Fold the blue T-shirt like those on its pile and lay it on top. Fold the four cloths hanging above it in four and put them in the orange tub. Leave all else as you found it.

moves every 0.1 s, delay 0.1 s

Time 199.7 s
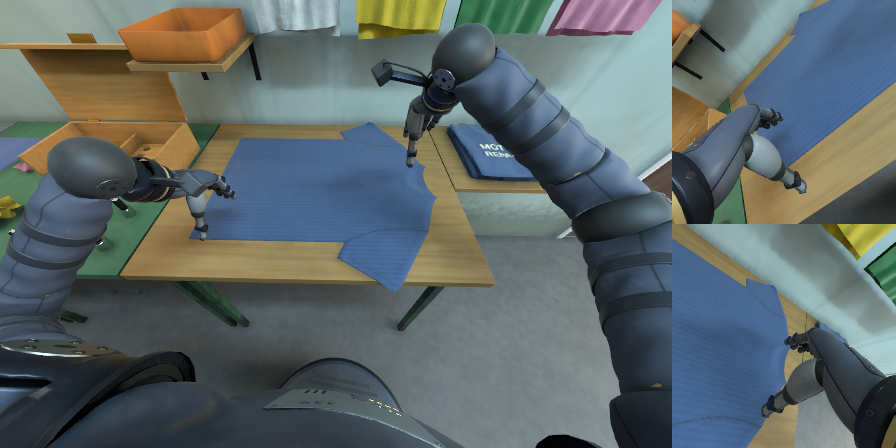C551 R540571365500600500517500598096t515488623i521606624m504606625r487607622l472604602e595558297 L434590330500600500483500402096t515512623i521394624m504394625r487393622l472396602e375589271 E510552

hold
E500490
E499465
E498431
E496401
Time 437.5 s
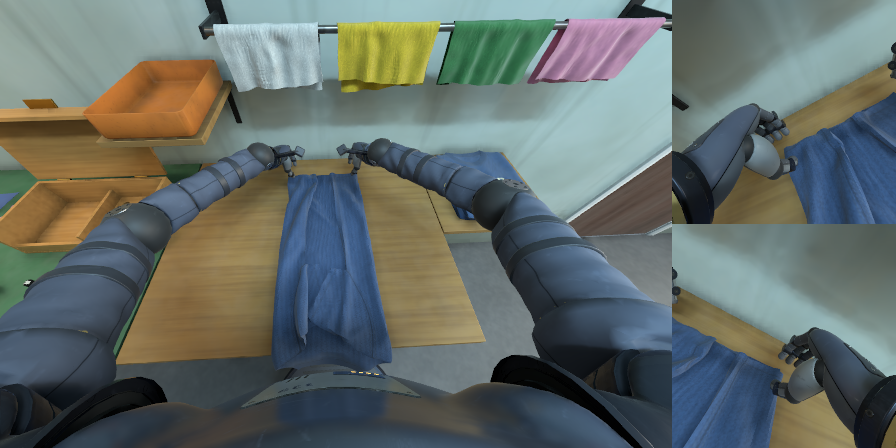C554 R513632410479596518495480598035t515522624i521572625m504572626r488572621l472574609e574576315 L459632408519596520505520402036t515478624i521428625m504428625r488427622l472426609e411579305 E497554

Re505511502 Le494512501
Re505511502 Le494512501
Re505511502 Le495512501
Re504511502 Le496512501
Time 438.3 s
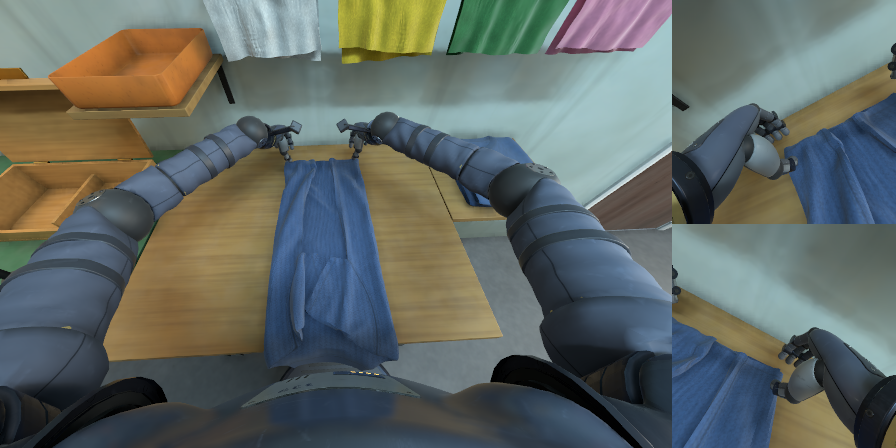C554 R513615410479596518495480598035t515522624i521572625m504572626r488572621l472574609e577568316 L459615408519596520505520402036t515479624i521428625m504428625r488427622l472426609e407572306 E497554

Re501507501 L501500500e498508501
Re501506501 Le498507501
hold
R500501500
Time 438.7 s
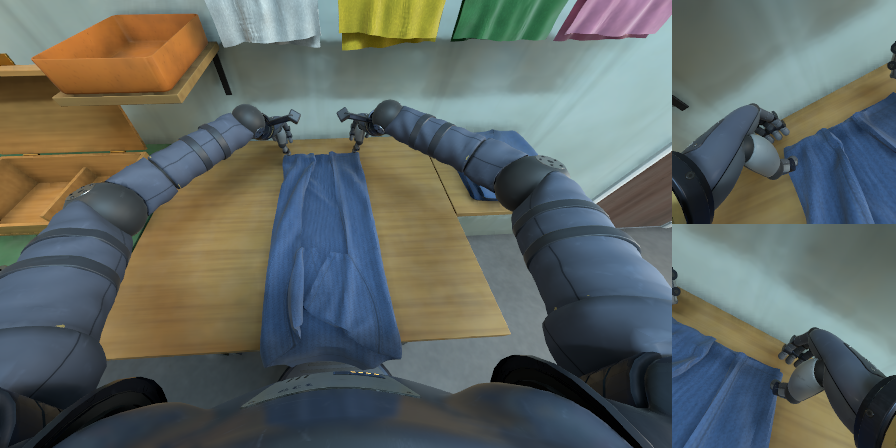C554 R513609411479596518495480598035t515522624i521572625m504572626r488572621l472574609e578564317 L460609408519596520505520402036t515479624i521428625m504428625r488427622l472426609e407569307 E497555

hold
hold
hold
hold
hold
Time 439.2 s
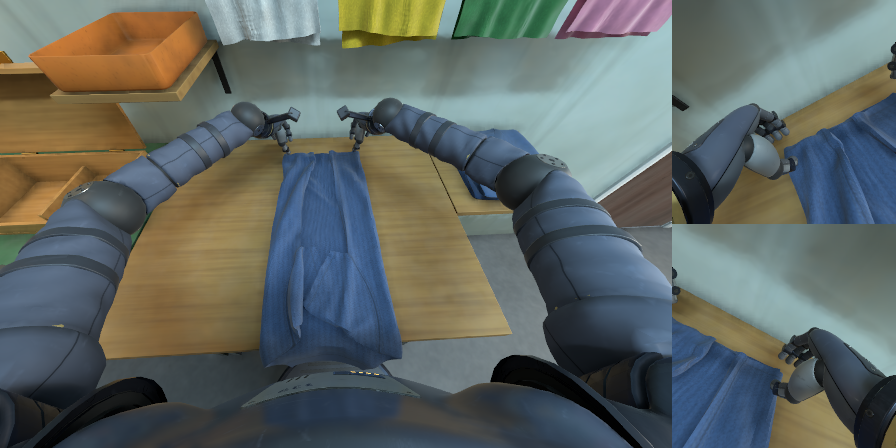C554 R513609411479596518495480598035t515522624i521572625m504572626r488572621l472574609e578564317 L459609408519596520505520402036t515478624i521428625m504428625r488427622l472426609e407568307 E497554

hold
B507500500
B517500500
B523500500
B517500500
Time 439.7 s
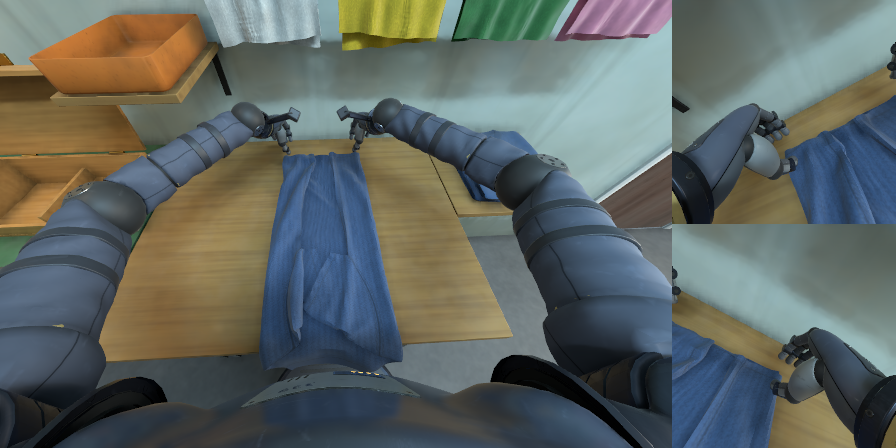C554 R513608411479596519495480598035t515522624i521572625m504572626r488572621l472574609e578564318 L460608408519596521505520402036t515479624i521428625m504428625r488427622l472426609e407569308 E497555

hold
hold
hold
hold
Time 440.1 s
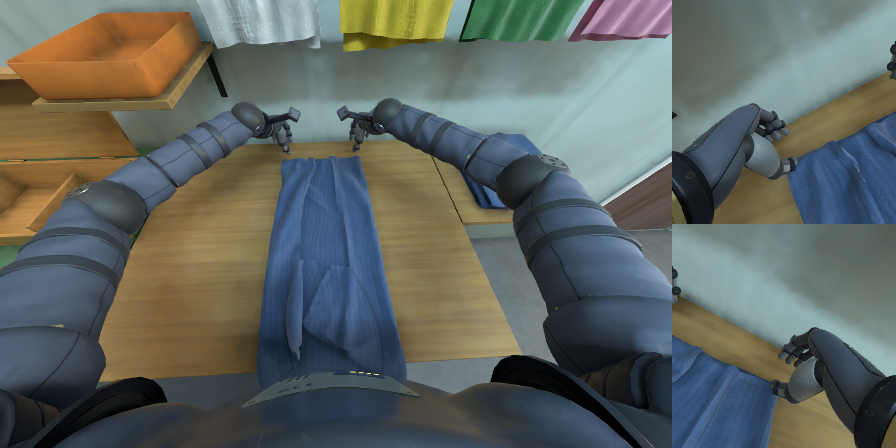C555 R513610409479596518495481598035t515522624i521572625m504572626r488572621l472574609e579564314 L460610406519596520505519402036t515479624i521428625m504428625r488427622l472426609e406568304 E497554

hold
hold
hold
hold
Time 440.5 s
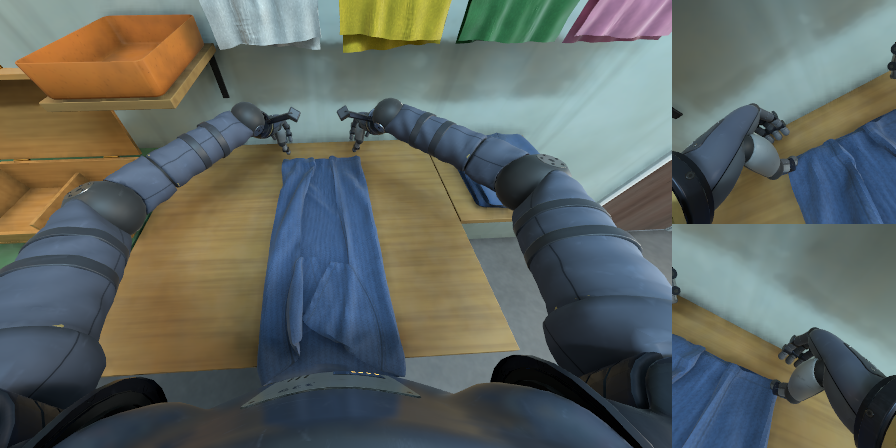C554 R513609410479596518495480598035t515522624i521572625m504572626r488572621l472574609e578564316 L459609407519596520505519402036t515479624i521428625m504428625r488427622l472426609e407568306 E497554

hold
hold
R498503502497499498500 L501504502497501501500
R496505501494498497500t500501500m500499500r500499500l500499500 L503505502494503502500r500501500l500501500
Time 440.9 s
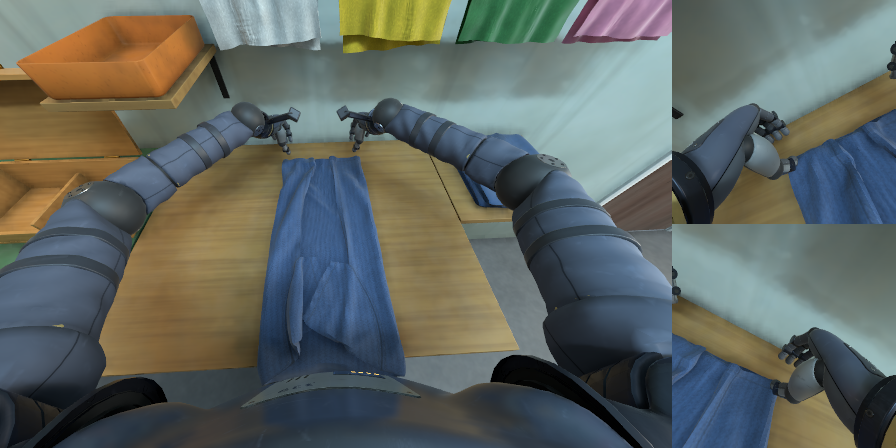C554 R513609411479596518495480598035t515522624i521572625m504572626r488572621l472574609e578564317 L460608408519596520505520402036t515479624i521428625m504428625r488427622l472426609e407568307 E497555

R493507500491496495500i500499500 L506507501491505504500t500495500i500502500m500501500
R492510500489495494500t500500501i499500500r500498500l500498500 L506510501488505505500t500498500m500502500r500502500l500502500
R491513501488495494500t500505500i499497500m500499500 L508513502487505505500t500495499m500501500
R492515502489495494500t500501500i500498500m500499500 L507516502489506505500t500501500i500501500m500501500
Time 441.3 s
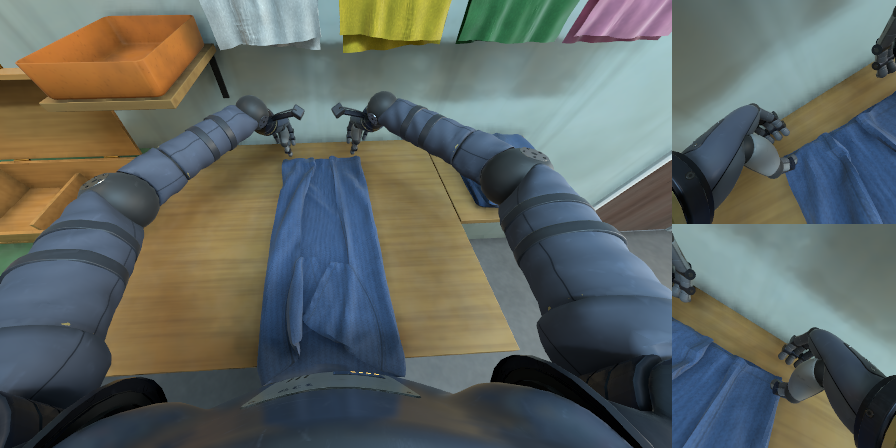C554 R511612410485599505489493599034t515523624i521572625m504571625r488571621l472573609e570562319 L461612408514599507499507400032t515476624i521429625m504429625r488428622l472427609e414566310 E497554

R494516501492495495500 L506516501492505504500t500497500i500501500
R495516500495496496500 L504516500494503503500t500493499i500503500m500502500
R497515500496498497500 L504515500496502502500t500501500i500501500m500501500
R498513500497499498500 L503514501497502502500
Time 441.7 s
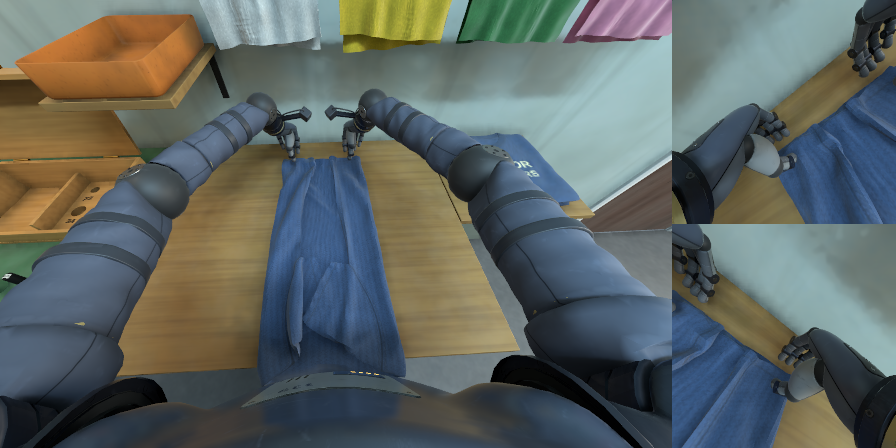C554 R509619410492599491482507598031t515524624i521570625m504570625r488570621l472572609e557563321 L464619408509599492492493401027t515473624i521431625m504430625r488429622l472427609e425566314 E497554

R499511500499499499500 L501510501i500499500
R499508500 L500507500i500499500
hold
hold
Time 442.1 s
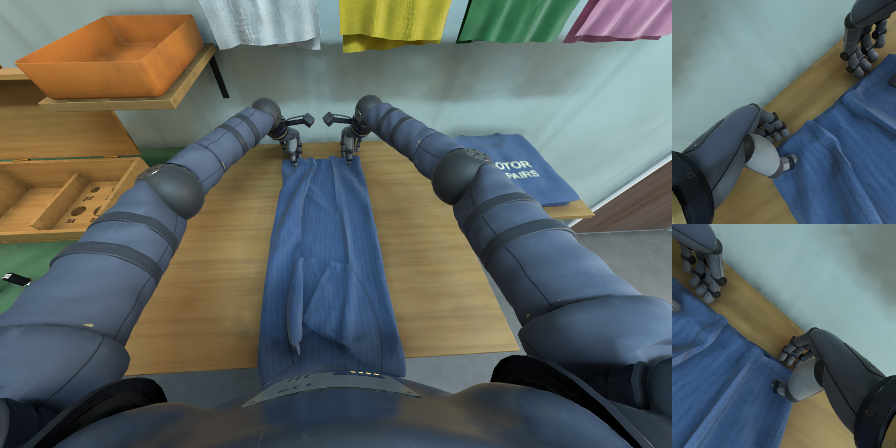C554 R508624410494599489480510598031t515523624i521570625m504570625r488570621l472572609e551564321 L464623408507599490490490401030t515476624i521431625m504431625r488429622l472427609e430567314 E497554

L500503500
Lm500499501
hold
Rt500501500i500499500r500496500l500496500 Lr500505500l500504500
R501502499t501509498i500495499m500498499r500494500l500494500 Lt500492498i500504499m500501500r500506500l500506500
Rt501517496i499492498m500496499 L500503498t501484496i500508498m500503499
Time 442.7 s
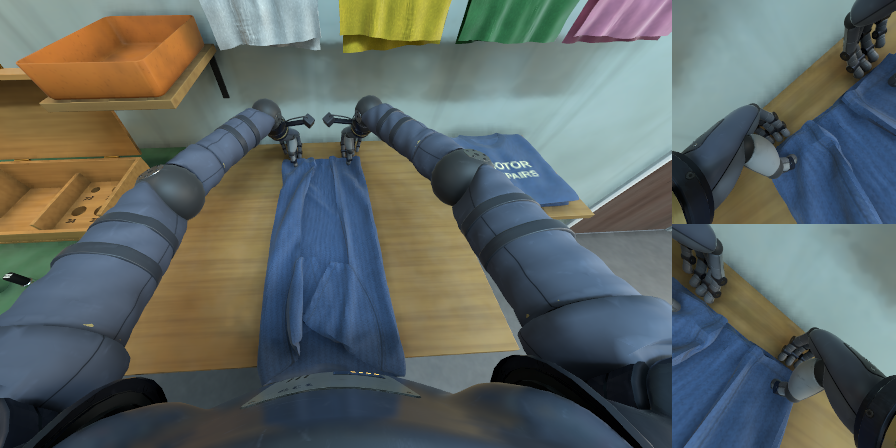C554 R508624410494599489480510598031t515524624i521569625m504570625r488568621l472570609e552564321 L464624408507599490490491401030t515476624i521431625m504431625r488432622l472430609e430567314 E497554

R501502499t502519495i499490498m500495499 Lt501481495i500509498m500504499
R500501498t501514496m500495499r500498500l500498500 L499502498i500507499r500501500
R500501498t501508498i500494499m500496500r500497500l500497500 L499501498t501492498i499505499m500503500r500502500l500502500
Rt500505499i500496499m500496500r500497500l501496500 L500501498i499504499m500503500r500503500l500503500
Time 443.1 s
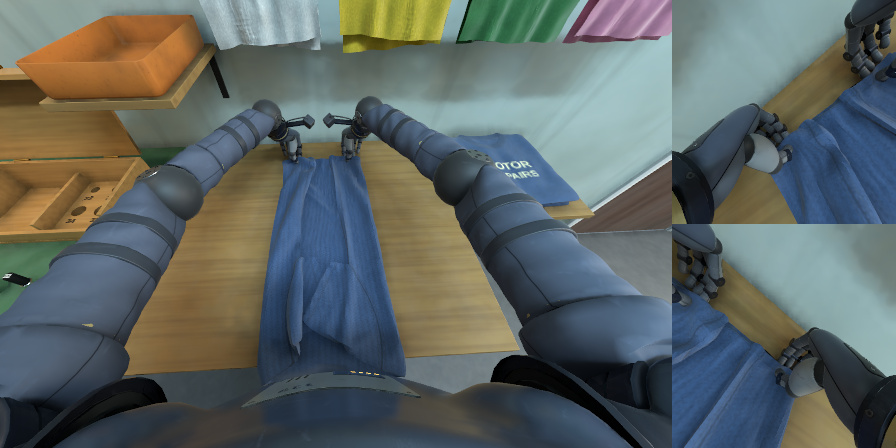C554 R508624410494599489480510598006t517542620i520560623m504565624r488564621l472566609e553565321 L464624408507599490490490401007t516459620i521439623m504435623r488435622l472433609e429567314 E497554

R500500498t500504499i500496499m500497500r500496500l501496500 L500501498t501496499i500505499m500504500r500503500l500503500
Rt500505499i500495499m500497500 L500501498t501495499i500505499r500503500l500503500
R501501498i500494499m500497500r500497500l500497500 L499501498i500505499m500503500
Rt500505498 Lt501494498i500506498m500503500r500503500l500503500
